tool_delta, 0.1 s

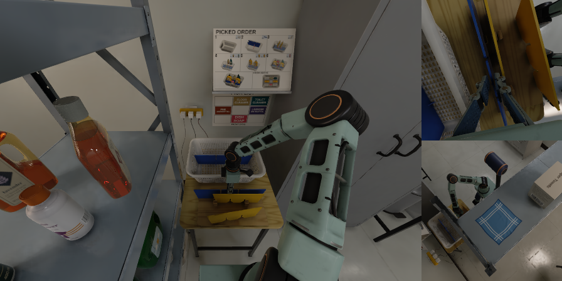R 101 720 449, 1 100 1, 1 1 -100, 15. Base. Head 0 40. Camera 1537, 0 65 76, 100 0 0

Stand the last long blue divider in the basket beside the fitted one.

R500500500500500500485
